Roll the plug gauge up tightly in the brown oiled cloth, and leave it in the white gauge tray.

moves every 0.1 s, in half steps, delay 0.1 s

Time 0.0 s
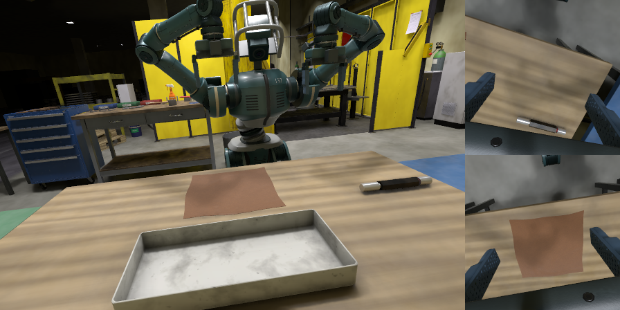C520 R489509444500600501598500518110e428472483 L575520445500600500598500519110e632478491

hold
B501499500
B502495500
B504490500
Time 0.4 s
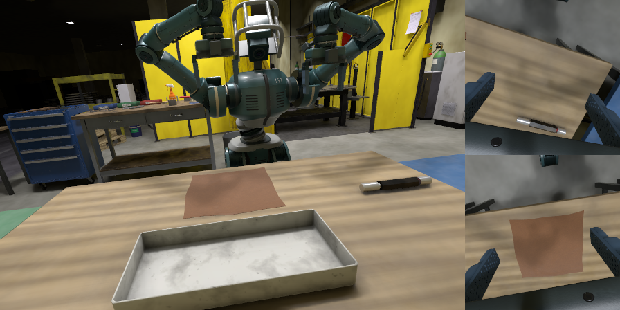C520 R489509444500600501598500518110e428472483 L575520445500600500598500519110e632478491

B507485500
B509480500
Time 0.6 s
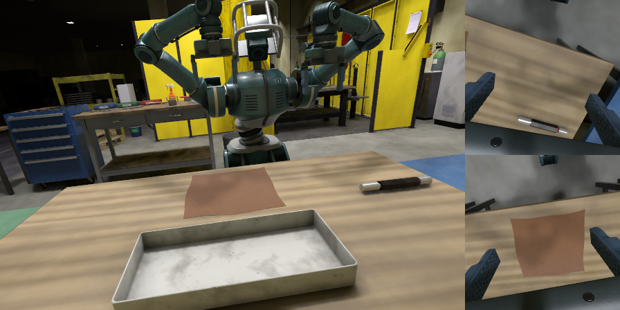C520 R488509443500600501598500518110e426472482 L574520444499600500598500519110e630478490

B511476500
B512472499
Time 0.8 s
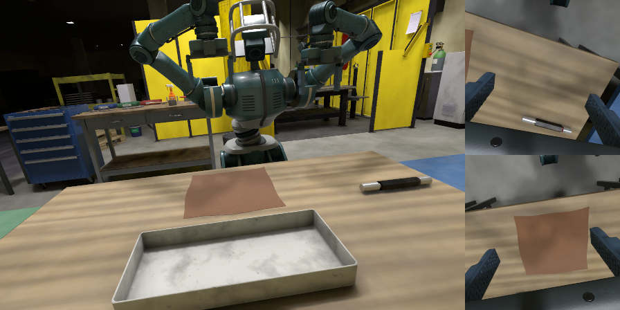C520 R484509440500600501598500518110e423472479 L570520441500600500598500519110e627478488

B514469499
B515466500
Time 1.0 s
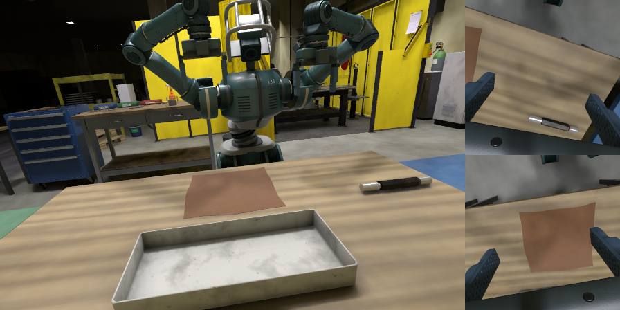C520 R479509437500600501598500518110e418472476 L565520438500600500598500519110e621478484

B516464500
B517462500
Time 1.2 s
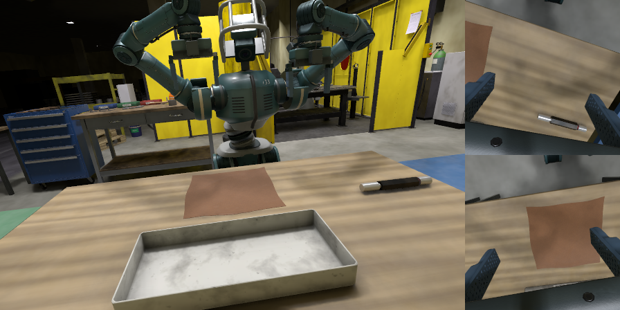C520 R472509432500600501598500518110e411472472 L558520433500600500598500519110e615478480

B517462499
B517462499
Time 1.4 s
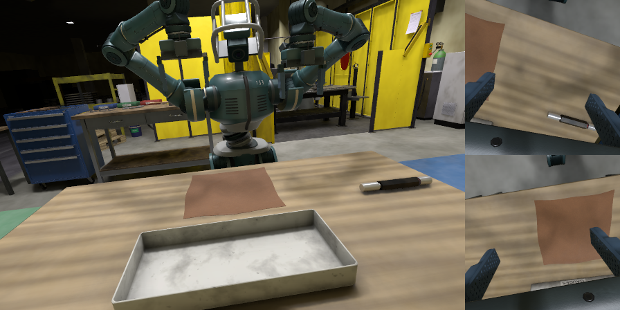C520 R465509428500600501598500518110e404472467 L551520428500600500598500519110e608478475

B517462500
B516463500
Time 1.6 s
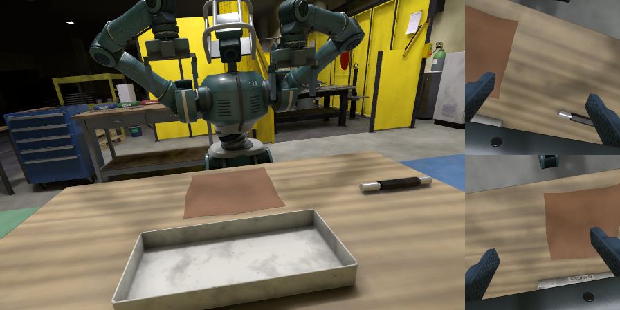C520 R458509423500600501598500518110e397472462 L544520423500600500598500519110e601478470

B515465500
B514468499
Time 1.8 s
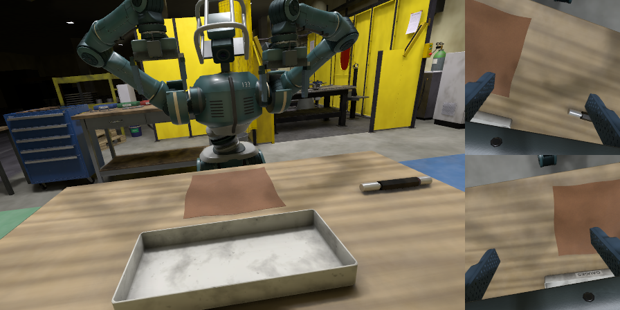C520 R451509418500600501598500518110e390472457 L537520418500600500598500519110e593478465

B513471500
B512475500
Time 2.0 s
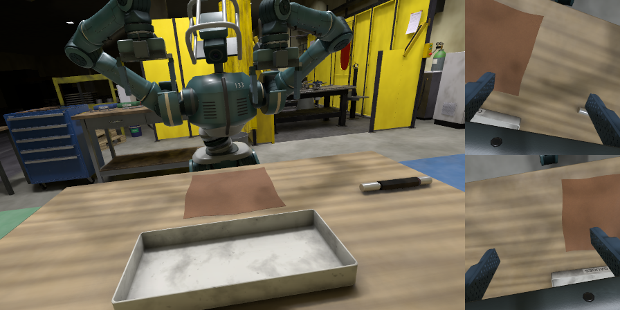C520 R444509414500600501598500518110e383472453 L530520414500600500598500519110e587478461

B510479500
B507483499
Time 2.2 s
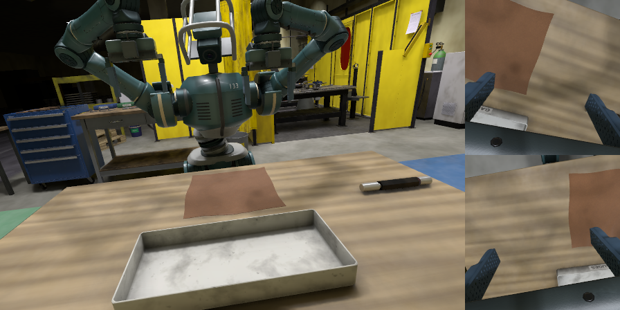C520 R439509410500600501598500518110e378472450 L525520411500600500598500519110e582478457

B505488500
B503493500
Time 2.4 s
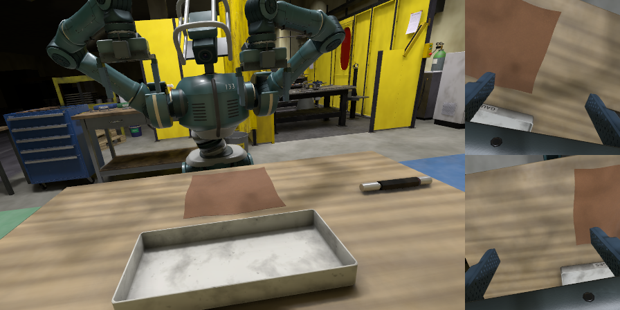C520 R435509407500600501598500518110e374472447 L521520408500600500598500518110e577478454

hold
hold
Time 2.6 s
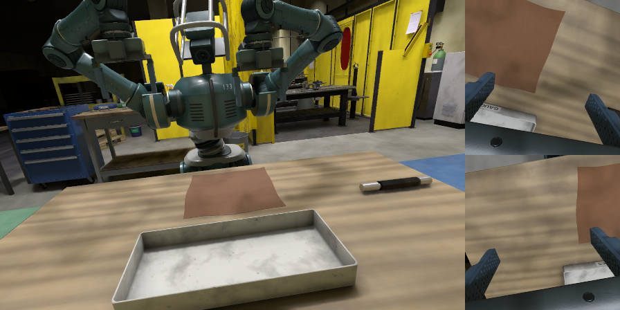C520 R434509407500600501598500518110e373472446 L520520407500600500598500519110e577478454

hold
hold
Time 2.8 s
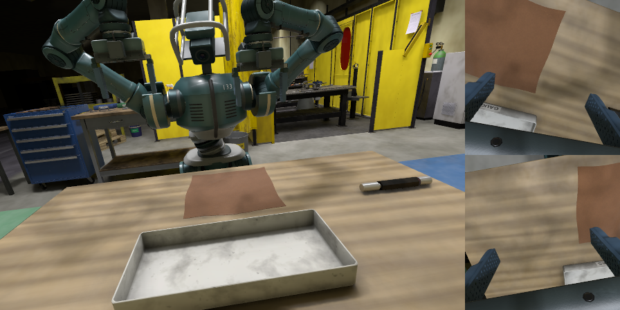C520 R434509407500600501598500518110e373472446 L520520407500600500598500519110e577478454

hold
R505516507500516500460e495508495 L520510493500490500460
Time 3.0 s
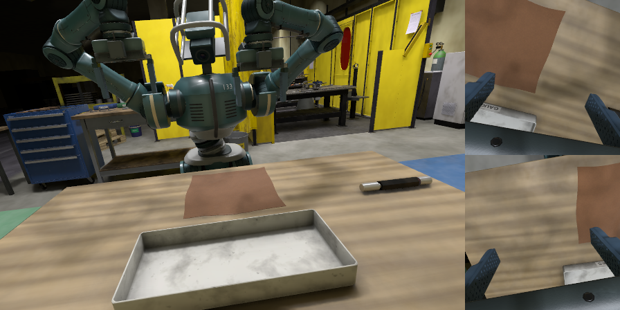C520 R434509407500600501598500518110e373472446 L520520407500600500598500519110e577478454

R512532514500532500460e490516490 L543520488500478500460
R513540517500538500460e489524484 L560530483500470500460
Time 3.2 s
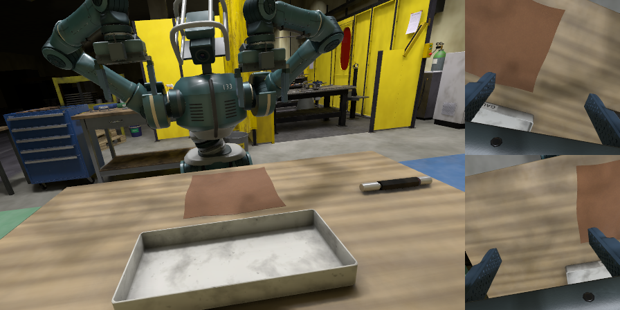C520 R435512408500600501600500507097e372474445 L524522406500600500597500526099e579479455

R513540517500538500460e490520488 L569534480500466500460
R513540517500538500460 L571536479500464500468
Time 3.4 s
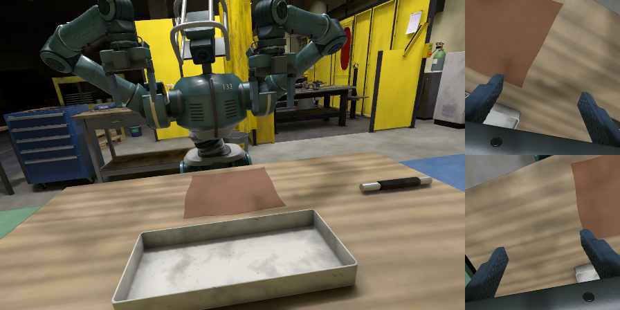C520 R436515409500600501600500496083e372475444 L529525405500600500594500534086e581480456

R513540517500538500460e495508495 L573536479500464500500
R513540517500540498460e494514491 L573538479500464500500
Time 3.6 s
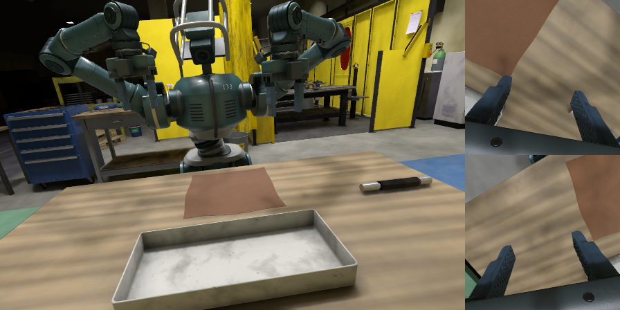C520 R438519411500600501598500482065e371476444 L537529403499600500589500546068e585482457

R513540517500540498464 L571536477498464500500
R513538517500538500500 L571536477498464498500
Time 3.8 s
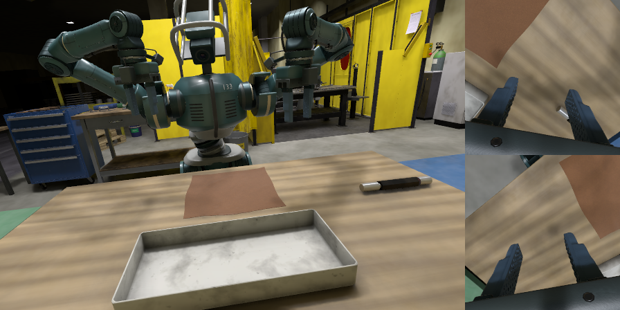C520 R439524413500600501595500468047e371478443 L545533400499600500582500558058e588485459

R513538519500538500500e498512487 L573536479500464498500
R513540519500538500500 L573536479500464500500
